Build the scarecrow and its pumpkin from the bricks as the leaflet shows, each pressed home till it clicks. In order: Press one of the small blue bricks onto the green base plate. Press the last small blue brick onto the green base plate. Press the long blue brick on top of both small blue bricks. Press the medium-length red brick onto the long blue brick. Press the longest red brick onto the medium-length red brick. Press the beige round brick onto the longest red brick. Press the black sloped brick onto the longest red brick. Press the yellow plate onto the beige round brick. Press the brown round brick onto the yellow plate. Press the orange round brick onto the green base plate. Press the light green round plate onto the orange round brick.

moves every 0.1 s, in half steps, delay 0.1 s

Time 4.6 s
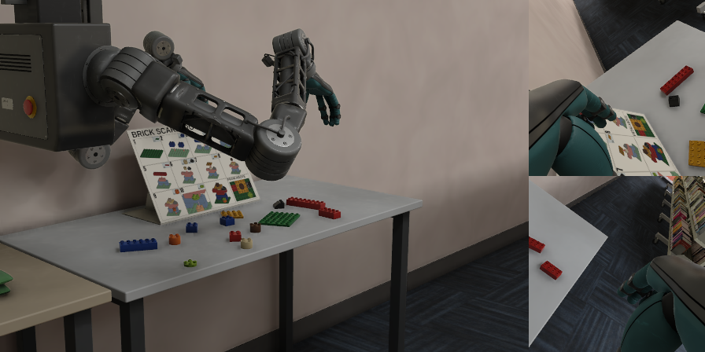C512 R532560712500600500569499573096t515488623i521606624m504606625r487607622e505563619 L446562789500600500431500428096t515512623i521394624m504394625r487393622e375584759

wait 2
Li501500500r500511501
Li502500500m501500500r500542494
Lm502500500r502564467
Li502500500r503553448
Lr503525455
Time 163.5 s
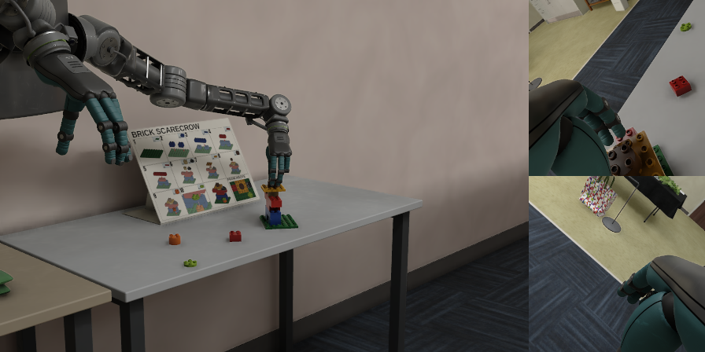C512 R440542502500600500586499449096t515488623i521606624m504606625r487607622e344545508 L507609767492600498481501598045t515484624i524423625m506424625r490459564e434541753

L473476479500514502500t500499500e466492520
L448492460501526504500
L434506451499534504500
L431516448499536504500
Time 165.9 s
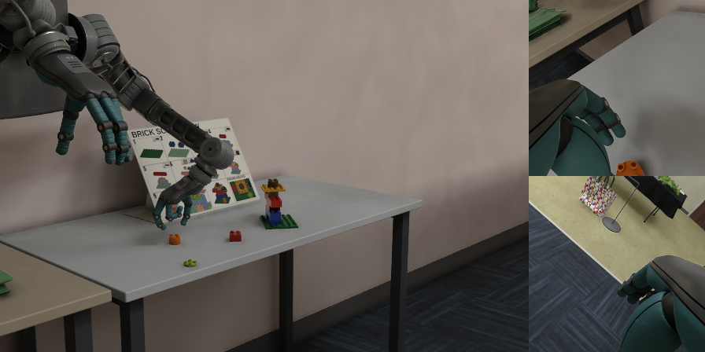C512 R440542502500600500586499449096t515488623i521606624m504606625r487607622e344545508 L440628717490597521588499548044t515483624i524423625m506424625r490459566e404542761

hold
hold
L502514502
L506530501
L506536501
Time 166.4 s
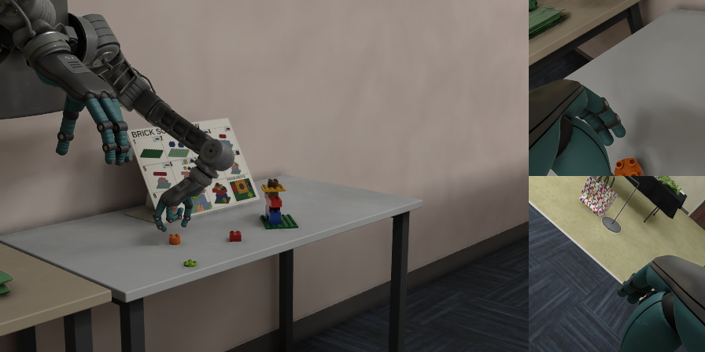C512 R440542502500600500586500449096t515488623i521606624m504606625r487607622e344545508 L440630717490597520587499549044t515483624i524423625m506424625r490459566e404543760

L502532500498500500500t500495500i500505500m500504500
L500524500
L500514500500500500500i500505500m500504500
Lt500496500i500505500m500504500
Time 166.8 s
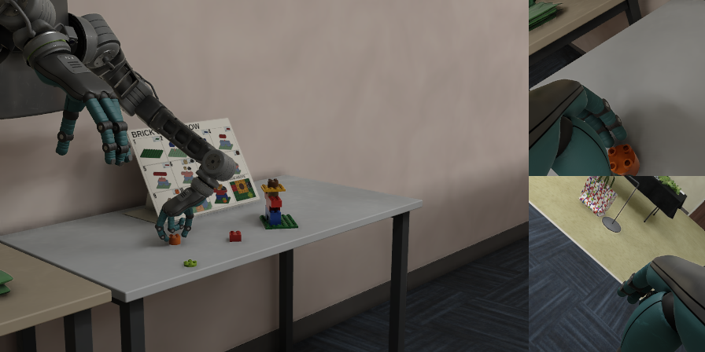C512 R440542502500600500586500449096t515488623i521606624m504606625r487607622e344545508 L441636717489597520587500548037t515479624i524428625m506427625r490459566e407546759

Li500505500m500504500
Lt500496500i500505500m500504500
Lt500496500i500505500m500504500
Lt500496500i500505500m500504500
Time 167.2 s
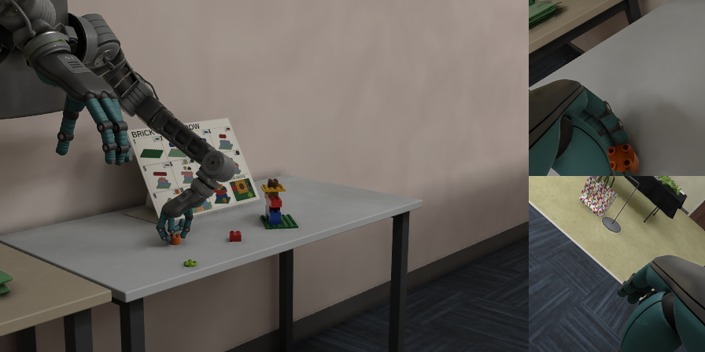C512 R440542502500600500586499449096t515488623i521606624m504606625r487607622e344545508 L441636717489597520587500548029t515476624i524433625m506431625r490459566e407546758

Lt500501500i499500500m500504500
L500498500t500494499i499503499m500501500
L500488502t501485496i498507498m500504498r500500498
L504476507500496500500t502478494i499510497m500507497r500500497
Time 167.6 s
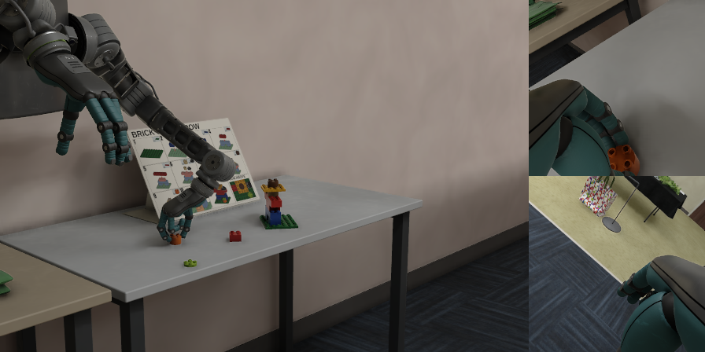C512 R440542502500600500586499449096t515488623i521606624m504606625r487607622e344545508 L441636717489597520587500548027t515476625i524434625m506433625r490459566e407546758

L510468518500484500500t501484496i499508498m500506498
L519468531500474500500t501484496i499509498m499508498r500500497
L524470536500470502500m499508497r500500497
L525472538500470502500t502483495i498510497
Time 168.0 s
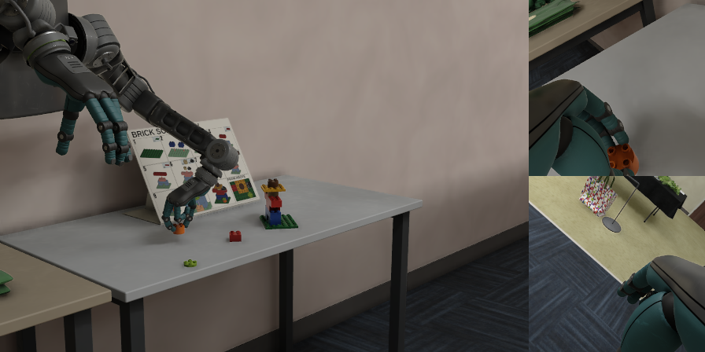C512 R440542502500600500586499449096t515488623i521606624m504606625r487607622e344545508 L444629722487597518580500560025t515473624i524435626m506433625r490459562e403543760

L525474538500470500500r500500497
L522480536500472500500t502482495m500508497
L518490527500478500500r500499497
L512500518500486500500t502481495i499510497
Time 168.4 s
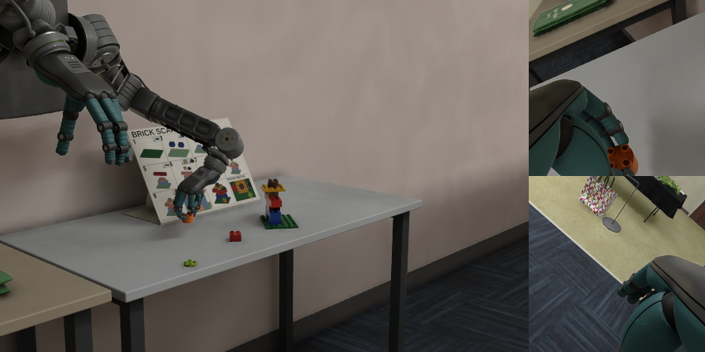C512 R440542502500600500586500449096t515488623i521606624m504606625r487607622e344545508 L449624729482597515565500576024t515473624i524435625m506434625r490459559e399543760

L506502509r500499498
Lt502480494m500509497r500499499
L502500500502500500500
Lt502479494i498511497r500499499
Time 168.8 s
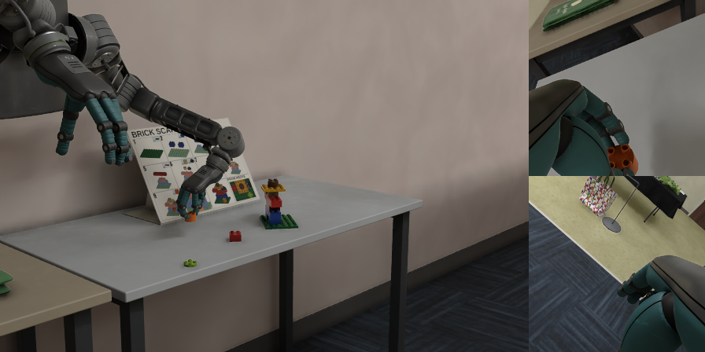C512 R440542502500600500586500449096t515488623i521606624m504606625r487607622e344545508 L450624731482597514562500579024t515473624i524435625m506433625r490458556e398543760

Lm500510496
B500501499
Lt502478493 B502509494
B505523485
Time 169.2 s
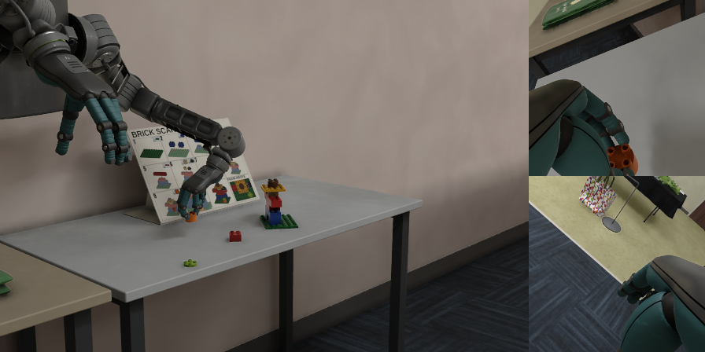C512 R440542502500600500586500449096t515488623i521606624m504606625r487607622e344545508 L450624731482597514562500579024t515473624i524435625m506433625r490457556e399543760

B508538476
B510549470
B510552467
L500500500 B508549468
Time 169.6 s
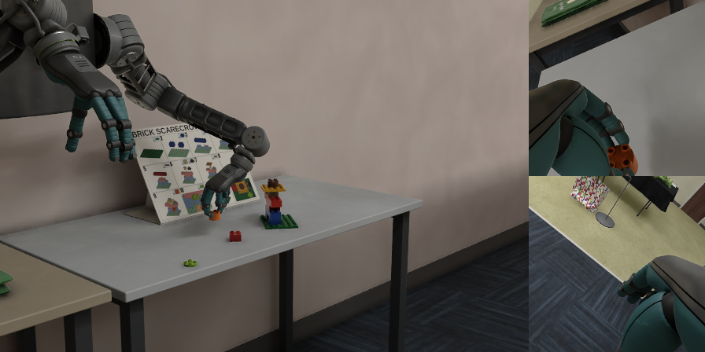C512 R442542509501600500582499442096t515488623i521606624m504606625r487607622e345545520 L470624737483597516568500574024t515473624i524435626m506433625r490457556e417543768

L497502497498500500500 B505540474
B502524484
B500507494
L492502494
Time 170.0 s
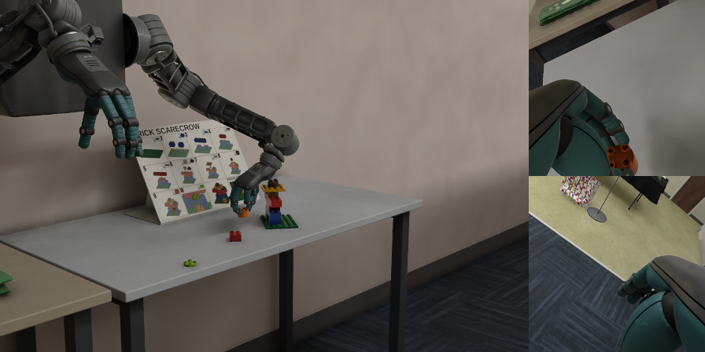C512 R443542516501600500578499437096t515488623i521606624m504606625r487607622e348545535 L486624741484597517572500569024t515473624i524435626m506433625r490457556e438544777

hold
hold
hold
hold
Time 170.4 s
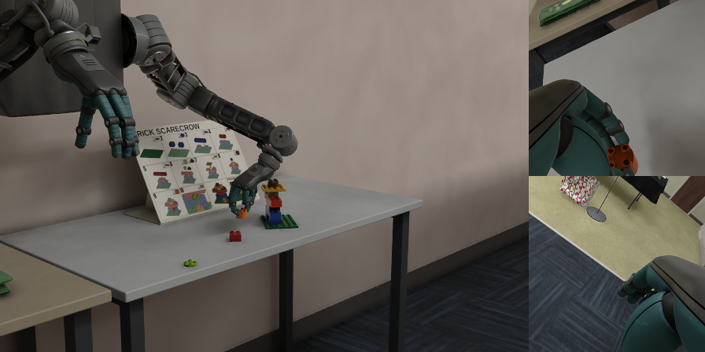C512 R442542515501600500578499437096t515488623i521606624m504606625r487607622e347545535 L485624740484597516572500569024t515473624i524435626m506433625r490457556e438543776

hold
hold
L500496502
L500482500500496500500
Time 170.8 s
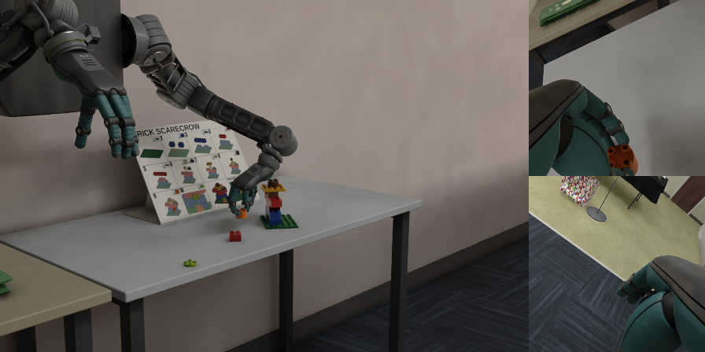C512 R442542515500600500578499437096t515488623i521606624m504606625r487607622e347545535 L485624740484597516572500569024t515473624i524435626m506433625r490457556e438543776

L502464502500490500500
L510440508500482500500
L518422515500474500500i498512496
L535420527500468500500
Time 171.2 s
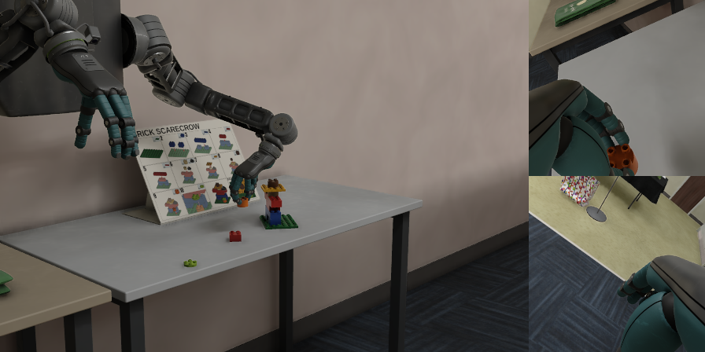C512 R442542515500600500578499437096t515488623i521606624m504606625r487607622e347545535 L486614741483597515565500576024t515473624i524435626m506433625r490457556e435542777

L555428543500464500500
L574450555500464502500
L584474563500464502500t502478493m500513495e549494497
L589488566502464500500e556490496
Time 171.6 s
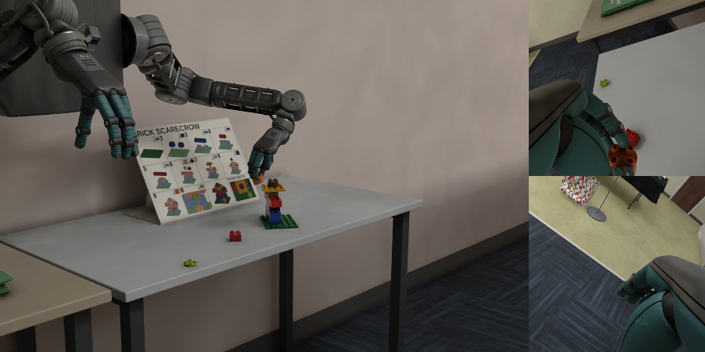C512 R442542515500600500578500437096t515488623i521606624m504606625r487607622e347545535 L499601751479597509543501590021t515471624i524438625m506433625r490457556e435541778

L587492569502466500500e560490493
L587494567502466500500e565488490
L587496567502464498500e571484488
L583510568502464498500
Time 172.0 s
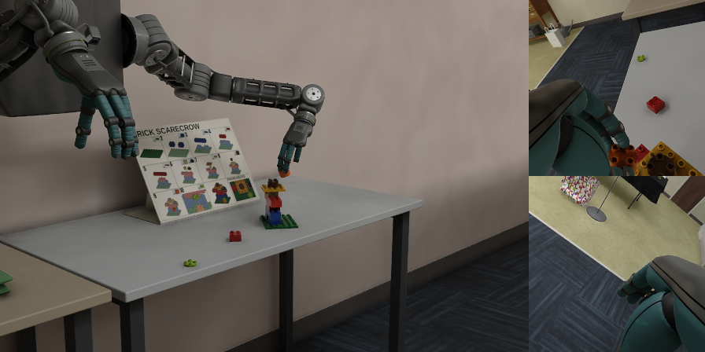C512 R442542515500600500578500437096t515488623i521606624m504606625r487607622e347545535 L517599765477597503517501599021t515471624i524438625m506434625r490457556e449539776

L570530566502464500500
L534562550502464500500
L499590531504466499500
L471604515502466500500
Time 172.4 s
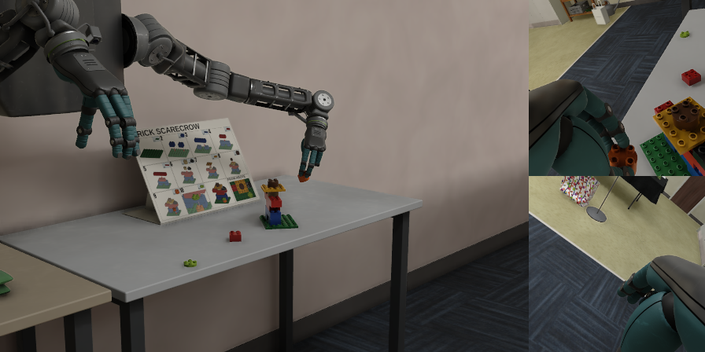C512 R442542515501600500578499437096t515488623i521606624m504606625r487607622e347545535 L529608777477597497489500599021t515471624i524438625m506434625r490457556e463538771

L460596505502468500500
L461580499502472498500e448534505
L469564497502476498500t501483495i498508498m500511496e456526504
L477546497500484500500t500486496i498507498m500510496
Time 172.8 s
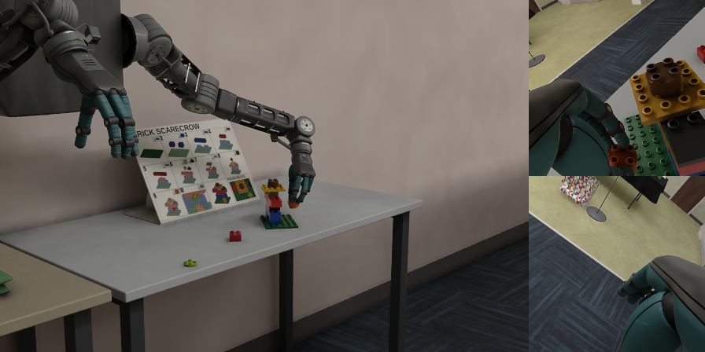C512 R442542515500600500578499437096t515488623i521606624m504606625r487607622e347545535 L521627778478597493467500594021t515471624i524438625m506434625r490457556e455547770

L485530497500492500500
L492514500
Li499506498
Lt501484496i499508498m500511496
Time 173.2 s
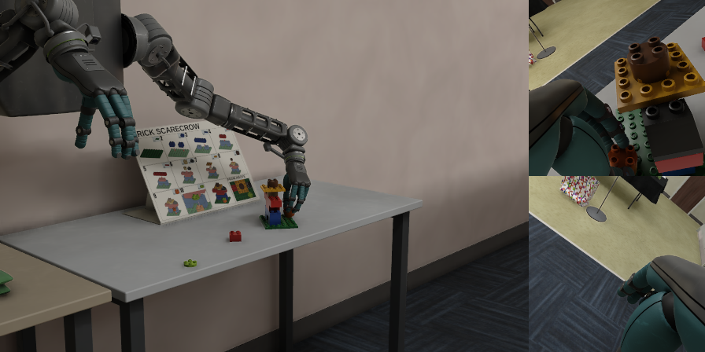C512 R442542515500600500578499437096t515488623i521606624m504606625r487607622e347545535 L518632777479597492462500592021t515472624i524438625m506434625r490457556e450550770

Lt501481494m500512495
Lt501479494i498510497m500513495
L498500500498498502500
L496498501495498505500
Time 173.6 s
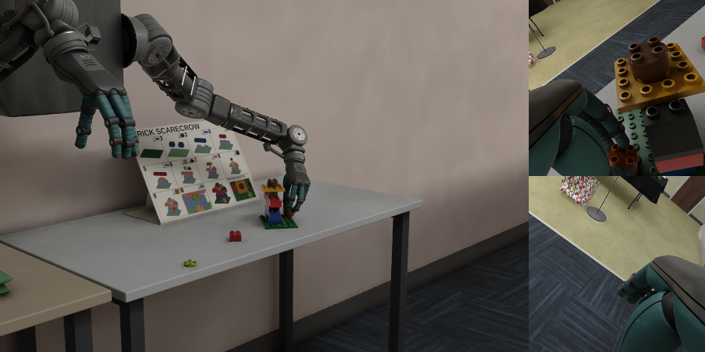C512 R442542515500600500578499437096t515488623i521606624m504606625r487607622e347545535 L518632777479597491461500592021t515471624i524438625m506434625r490457556e450550770

L497500503490494508500
L498500502486490511500t500486496i499506498m500510496
L497502505485490514500
L497504505486492511500
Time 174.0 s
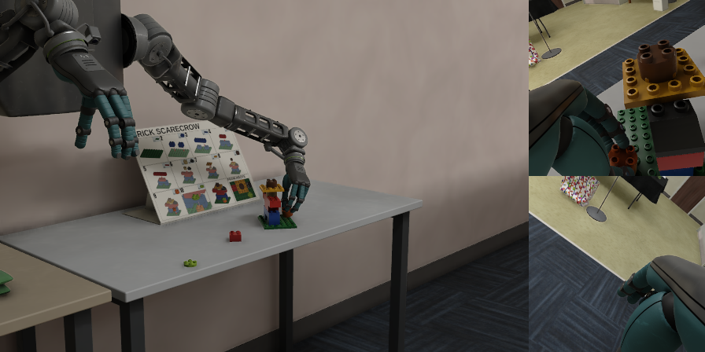C512 R442542515500600500578500437096t515488623i521606624m504606625r487607622e347545535 L517632778472594482456504590021t515472624i524438625m506434625r490457556e455551768

L498504502492494508500
L498504500t500489497i499505498m500507497
Lt500496499i500502499m500503499
L498504498t500501500i500499500m500499500
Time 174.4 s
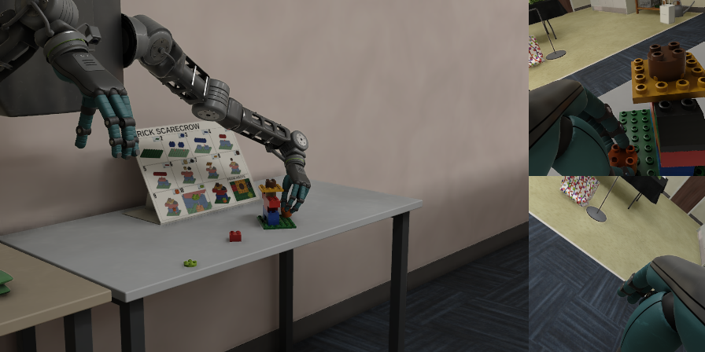C512 R442542515500600500578499437096t515488623i521606624m504606625r487607622e347545535 L517633778469592476453507588021t515472624i524438625m506433625r490457556e462551764

Lt500503500i500497500m500497500
Lt500505500i500494500m500495500
Lt500511500i500485500m500489500r500502504
Lt500509500i500484500r500503506
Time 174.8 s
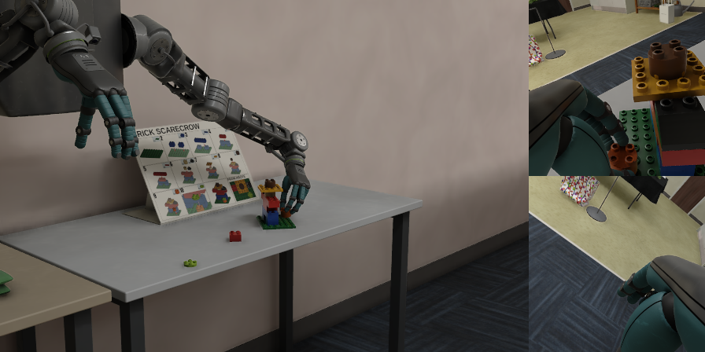C512 R442542515500600500578499437096t515488623i521606624m504606625r487607622e347545535 L516633778468592476453507588030t515476624i524433625m506429625r490457556e462551764

Lt500505500i500490500m500496500r500502508
Li500499500
Lr500500504
L500500500500502498500i500503500
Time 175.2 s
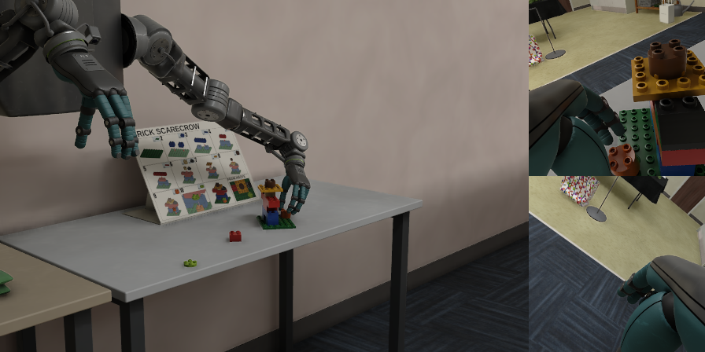C512 R442542515500600500578500437096t515488623i521606624m504606625r487607622e347545535 L516633778468592476453507588046t515483624i524422625m506423625r490460564e462551764

L500502498506506492500r500500502
L499502496515508486500
L495504497519510485500
L495504497517510486500
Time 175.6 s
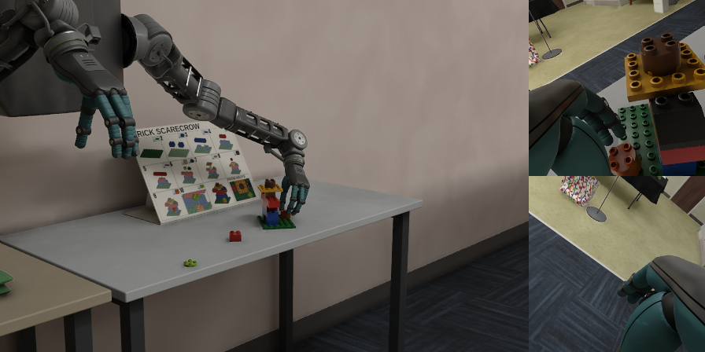C512 R442542515500600500578500437096t515488623i521606624m504606625r487607622e347545535 L516634778474595485457503590044t515483624i524424625m506423625r490460566e456551767

L501502496510506490500
L500500498503502495500
hold
L500500500
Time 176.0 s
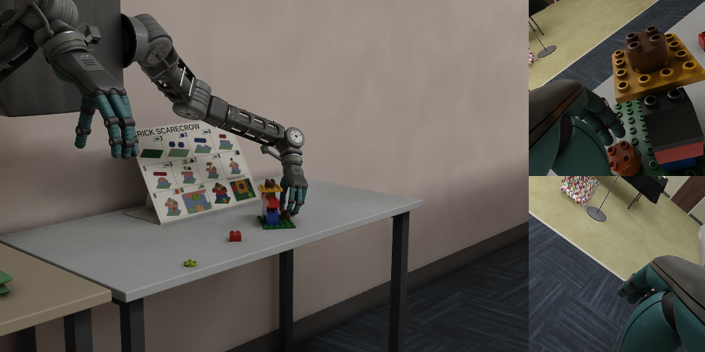C512 R442542515500600500578500437096t515488623i521606624m504606625r487607622e347545535 L516634777479597492461499592044t515483624i524424625m506423625r490460566e449551770

hold
L502502500500492508500t500495500i499502500m500502500r500500499
L502504498500486516500t500497500i500503500m500503500r500500501
L502502498498486517500t500493499i500503500r500500499
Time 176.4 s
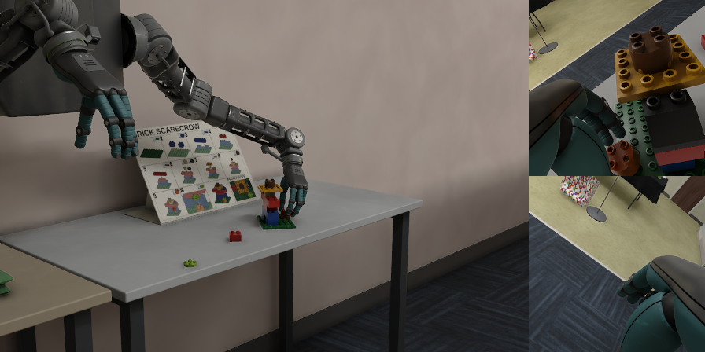C512 R442542515500600500578500437096t515488623i521606624m504606625r487607622e347545535 L516635777476597491457498590041t515481624i524425625m506424625r490460566e449551770

L502500500498490511500t499500500r500500501
L500500500499496506500t500494499i500502500m500503499r500500499
Lt500502500i500500501m500501500r500500501
hold
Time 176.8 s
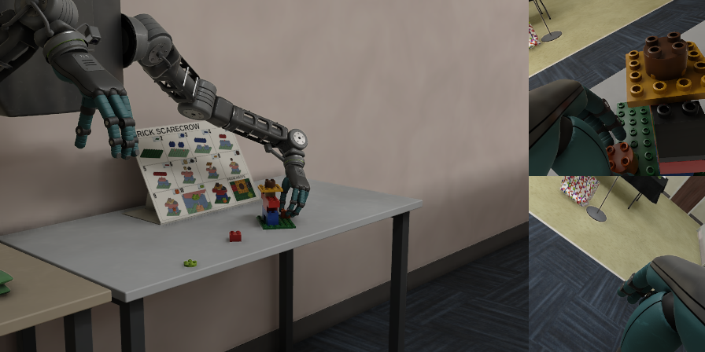C512 R442542515500600500578500437096t515488623i521606624m504606625r487607622e347545535 L516635777469594488453496588034t515476624i524428625m506427625r490460566e452551769

Lt500498501i500505500m500504501
Lt500497501i500507500
Li500507499m500505500
Lt500495500i500506500m500505500
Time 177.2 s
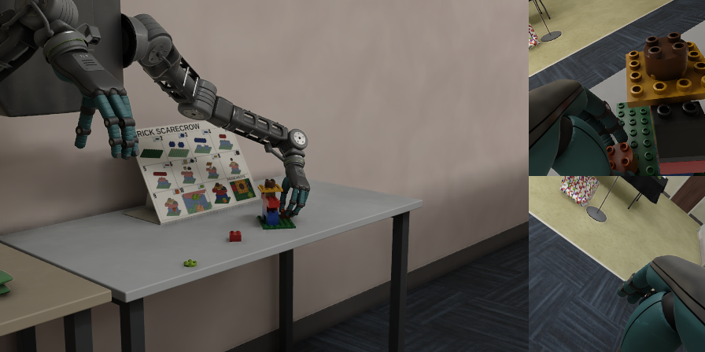C512 R442542515500600500578499437096t515488623i521606624m504606625r487607622e347545535 L516635777469594488453496588029t515476625i524432626m506431626r490460567e453551769

Lt500499500i500504500m500505500
Lt500496499i500502499m500502499r500500499
Lt501487497i499505498m500505498r500500497
Lt502477493i498508497m500508496
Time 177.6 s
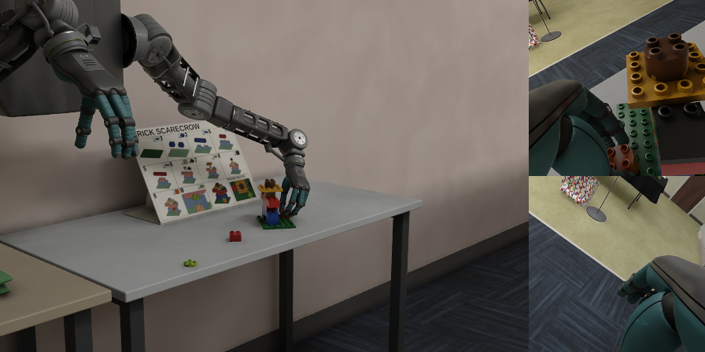C512 R442542515500600500578499437096t515488623i521606624m504606625r487607622e347545535 L516635777469594488453496588027t515476625i524435625m506433626r490460566e453551769

Lt502476492i498510497m500510496r500500497
Lt502477493i498511497m500511496r500500497
Li499512497r500500497
Lr500500497
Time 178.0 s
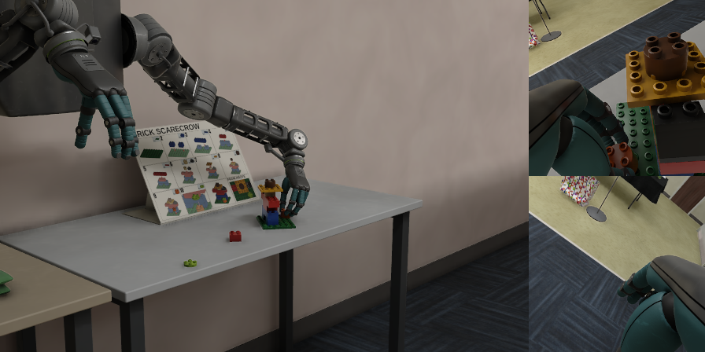C512 R442542515500600500578499437096t515488623i521606624m504606625r487607622e347545535 L516635777469594488453496588024t516473624i524435625m506433625r490460562e453551769

Lr500500497
hold
L502496500r500499497
L500492500
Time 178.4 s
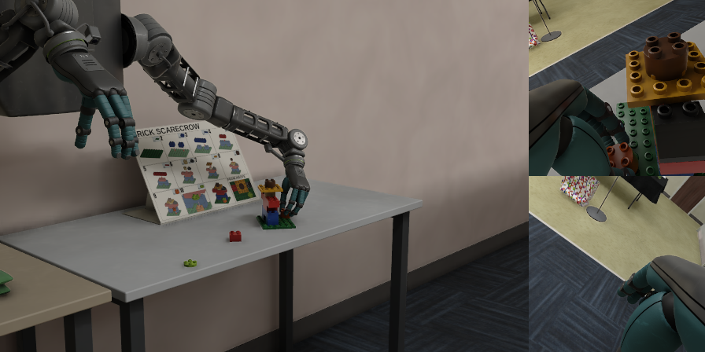C512 R442542515500600500578499437096t515488623i521606624m504606625r487607622e347545535 L516635777469594488453496588024t516473624i525435625m506433625r490460559e453551769

L498490500501502494500
L494494499502506489500r500499499
L489498498502510483500
L489500498501514479500
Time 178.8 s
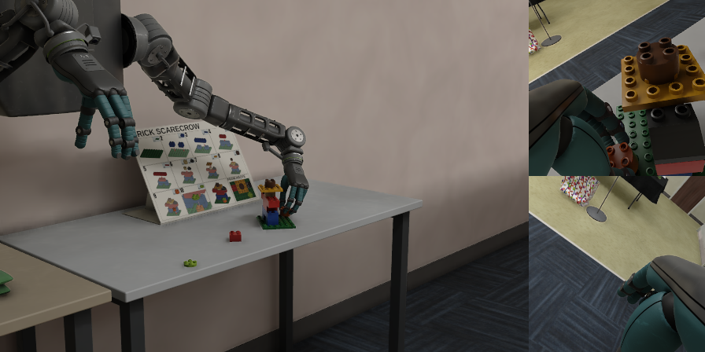C512 R442542515500600500578500437096t515488623i521606624m504606625r487607622e347545535 L516633777474596490455497589024t515473624i525435625m506433625r490458557e449550770

L489502498502512481500r500499499
L494502499501508487500
L498500498501504494500
L500500500
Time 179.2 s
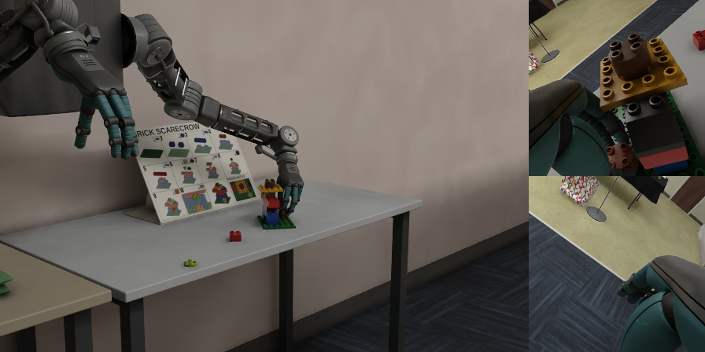C512 R442542515500600500578500437096t515488623i521606624m504606625r487607622e347545535 L514633777485599493462501593024t515473624i525435625m506433625r490457556e442551771

hold
hold
L500502500500498500500
L500502500502496500500e495494505
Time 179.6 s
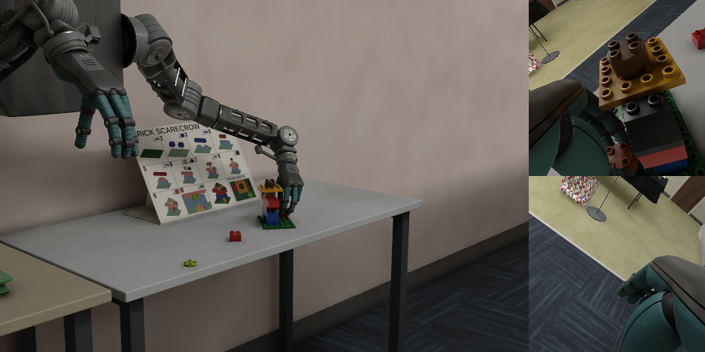C512 R442542515500600500578500437096t515488623i521606624m504606625r487607622e347545535 L514633777485599493462501593024t515473624i525435625m506433625r490457556e442551771

L500504500502496500500
hold
L500504500
hold
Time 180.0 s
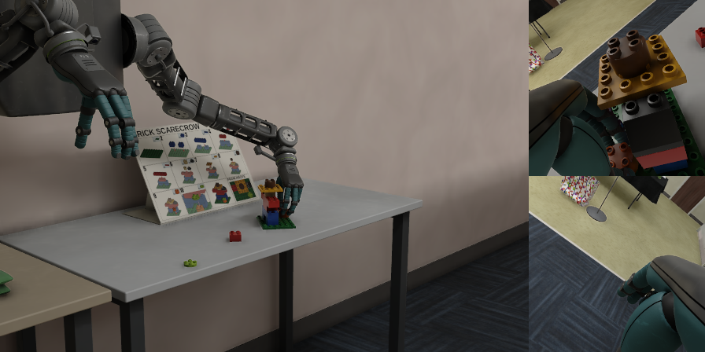C512 R442542515500600500578500437096t515488623i521606624m504606625r487607622e347545535 L514634777486599493460500592024t515473624i525435625m506433625r490457556e441551772

L500504500
L500504500
hold
hold
L500508498t503472490i497515495m499514494
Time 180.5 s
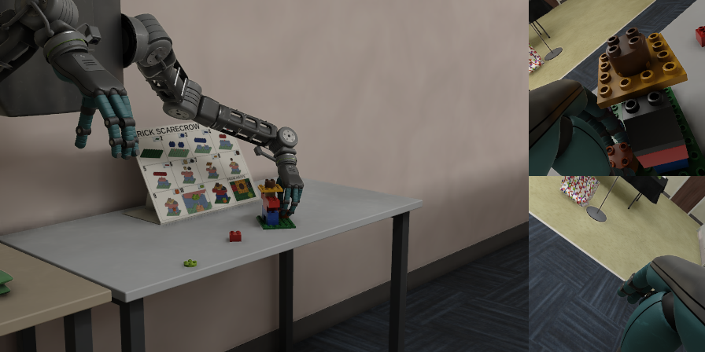C512 R442542515500600500578499437096t515488623i521606624m504606625r487607622e347545535 L514634777486599493460501592024t516473624i525435625m506433625r490457556e441551772

L498512498t503470489m499515494
L497514497
L495518497
L495516497
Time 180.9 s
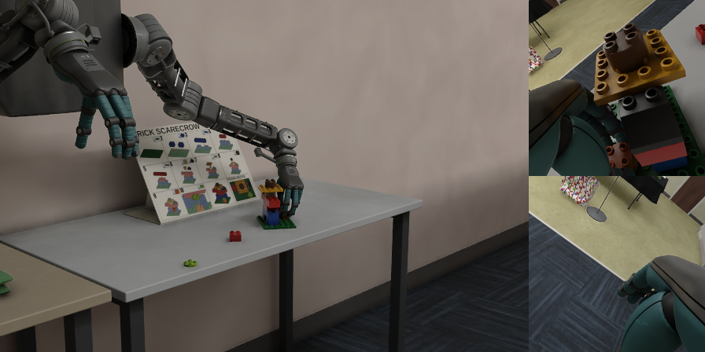C512 R442542515500600500578500437096t515488623i521606624m504606625r487607622e347545535 L515636777486599493460501592023t516473624i524436625m505434625r490457556e442552771

L493518497
hold
hold
L496506499t501477492i498511496m500511496
L496498499t500492498i499504499m500504499
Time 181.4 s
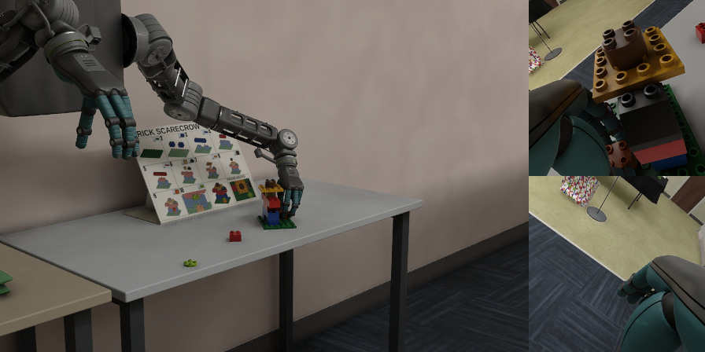C512 R442542515500600500578499437096t515488623i521606624m504606625r487607622e347545535 L515636777486599493461501592023t516473624i525436625m505434624r490457556e442552771

L498498500t500501500i500499500m500499500
L500498502t500503500i500497500m500497500
Lt500504500i500495500m500495500
Lt500509500i500488500m501489500r500502504
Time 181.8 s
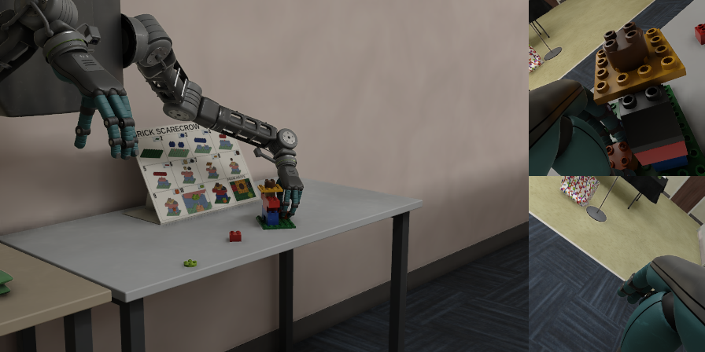C512 R442542515500600500578500437096t515488623i521606624m504606625r487607622e347545535 L514636777486599493460500592027t516475624i525434625m505432625r490457556e442552771

L500498500t499508500i499490500m501492500r500501505
Lt499505500i499494500m501496500r500501505
L502498500r500501506
L508486500r500501505
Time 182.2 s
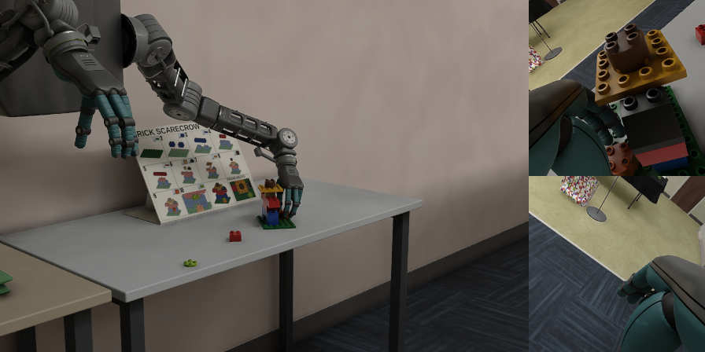C512 R442542515500600500578499437096t515488623i521606624m504606625r487607622e347545535 L514635777486599493460500592045t515483624i524423625m506423625r490458560e442552771

L517468502r500501504
L528446506500506502500
L534436507500510502500r500500501
L526456505500508500500
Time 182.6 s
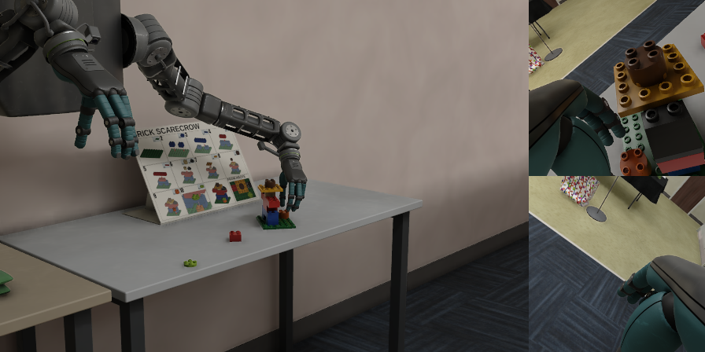C512 R442542515500600500578500437096t515488623i521606624m504606625r487607622e347545535 L518629777485599494462500592045t515483624i524423625m506424625r490460565e444549773

hold
hold
hold
hold
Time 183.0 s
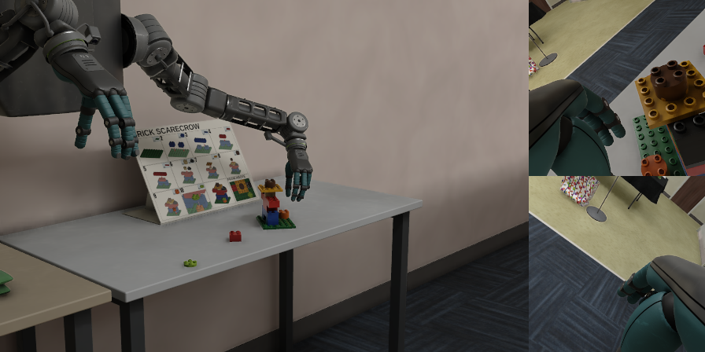C512 R442542515500600500578500437096t515488623i521606624m504606625r487607622e347545535 L521623778485599494465500594045t515483624i524423625m506424625r490460566e446547773

Lt500503501i499496501m500504499
L500500500t500512502i497486502m499520488
Lt500521501i494477500m499528471
Lt500523498i494480498m500527457
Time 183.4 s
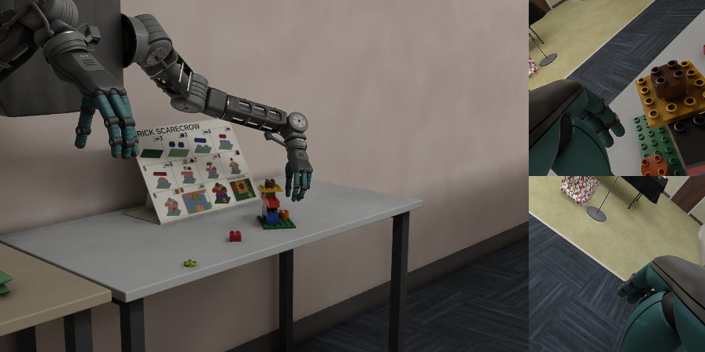C512 R442542515500600500578500437096t515488623i521606624m504606625r487607622e347545535 L521623778485599494465500594048t515487625i523418627m506430622r490460566e446547773

Lt500518497i494485496m501513463
Lm501505482
Lm500502493
Lm500500497
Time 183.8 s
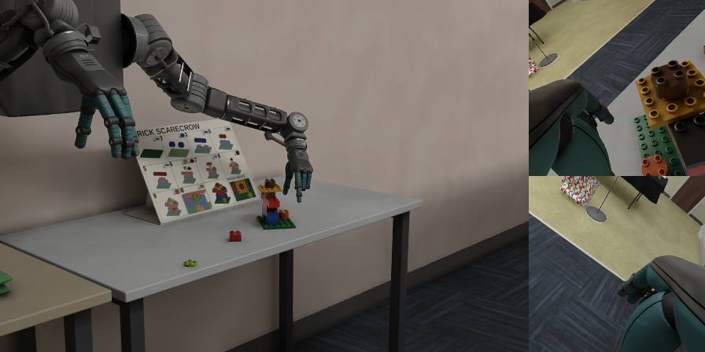C512 R442542515500600500578499437096t515488623i521606624m504606625r487607622e347545535 L521623778485599494465500594070t515511623i516396624m506456578r490460566e447547773

hold
hold
hold
L500480498500502500500t500487502i500515502
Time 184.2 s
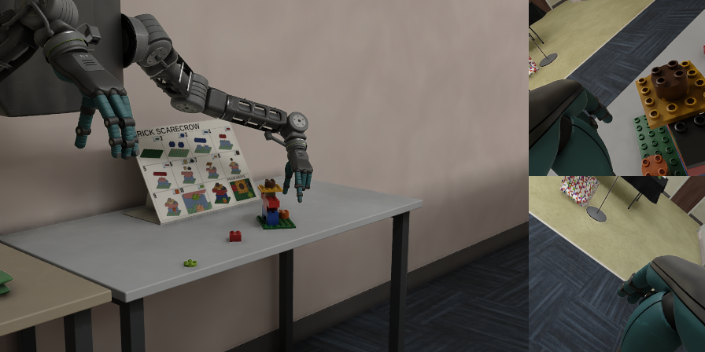C512 R442542515500600500578499437096t515488623i521606624m504606625r487607622e347545535 L521623778485599494465500594072t515512623i515395624m506456575r490460566e447547773

L500456498500506500500t500484500i500518497
L497434495500510502500t500485499i500516496
L493418487500512502500t500490494i500513484e481482515
L484412473498516500500t501490487i501511485e469498507
